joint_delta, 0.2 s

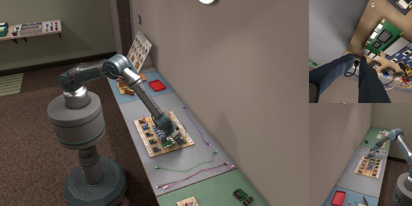R joints 72 59 80 46 39 -97, 347 -621 44, 49 -2 -87, 18 98 8, 17. Torso joints 221. Base. Camera -438 -1294 1063, 54 60 -58, 73 -68 -3

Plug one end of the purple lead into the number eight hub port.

R502463521473507511505 B500500500
